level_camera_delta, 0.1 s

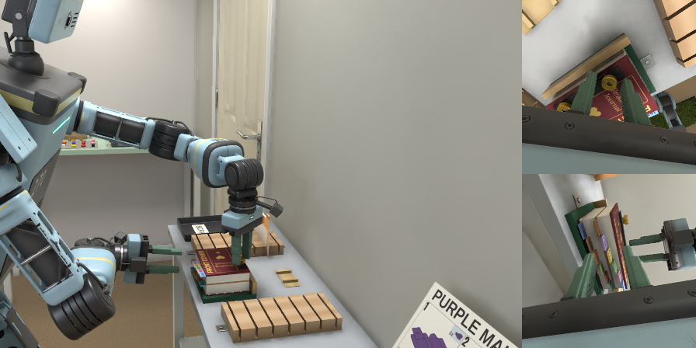R -189 604 1313, 95 14 27, 13 -99 4, 36. L -25 575 1285, 0 100 0, -52 0 -86, 33. Base. Camera 665, 1 27 96, 100 -4 0

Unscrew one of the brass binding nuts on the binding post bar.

R500500500 L499500500500500500467 B500500500
